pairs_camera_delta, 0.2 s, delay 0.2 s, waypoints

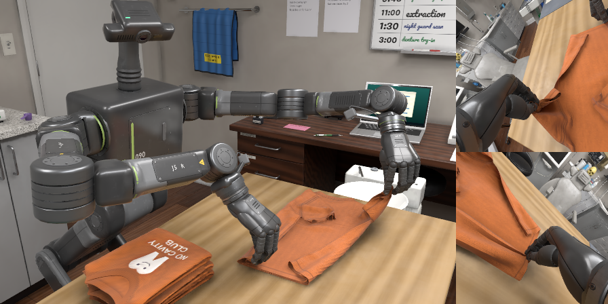R 71 218 887, -1 93 36, 89 17 -42, 0, tips 15 45 125, 22 50 126, 3 49 127, -13 48 122, -28 49 109. L 395 91 1010, 1 94 34, -1 -34 94, 0, tips 13 -41 123, 22 -48 125, 2 -48 125, -12 -47 122, -28 -49 109. Base. Camera 543, -2 -94 -34

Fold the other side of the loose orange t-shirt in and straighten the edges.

R: position x=-4 y=+1 z=-3 rotation rx=+0.0 ry=+1.1 rz=+0.4 grip=+1 thumb thumb_x=+6 thumb_y=+39 thumb_z=-21 index index_x=-4 index_y=-22 index_z=-10 middle middle_x=+2 middle_y=-13 middle_z=-7 ring ring_x=+0 ring_y=+1 ring_z=+0 little little_x=+0 little_y=+1 little_z=+0 | L: position x=+0 y=+0 z=+0 rotation rx=+0.0 ry=+0.1 rz=-0.3 thumb thumb_x=+6 thumb_y=-33 thumb_z=-18 index index_x=-5 index_y=+21 index_z=-11 middle middle_x=+3 middle_y=+11 middle_z=-6 ring ring_x=+0 ring_y=+0 ring_z=+0 little little_x=+0 little_y=+0 little_z=+0 | base forward=+0 left=+1 turn_left=+0.0
